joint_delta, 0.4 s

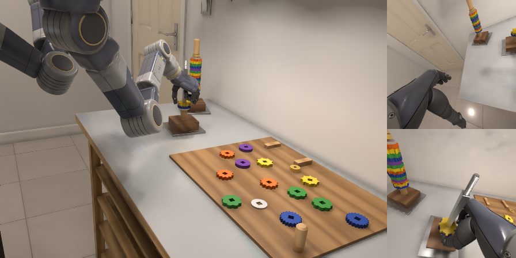R joints 13 39 -31 78 -10 -84 79, 639 -208 114, 29 20 -94, 55 -83 -1, 36, tips 15 11 125, 15 82 126, 6 43 73, -10 41 62, -22 39 58. L joints -53 62 61 113 -45 -97 -37, 489 163 240, 0 0 -100, -100 0 0, 96, tips 15 12 123, 21 -106 124, 4 -106 125, -13 -107 122, -28 -104 102. Torso joints 559. Base. Camera -504 -727 501, 86 36 -37, 40 -91 5

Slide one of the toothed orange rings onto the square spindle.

R562433505610500479435502t500499500i500502500m500500501r499500502l500500501 L500500500501500500500500 B500500500
